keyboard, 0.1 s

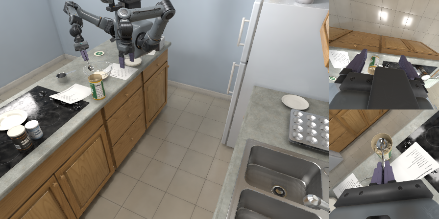R -578 776 1534, 32 82 -48, -83 0 -55, 9. L -229 663 1261, -6 100 -2, -44 -5 -90, 94. Base. Camera 2036, 0 63 77, 100 0 0

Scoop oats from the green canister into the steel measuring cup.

R> x9 B 0 1 -0.1
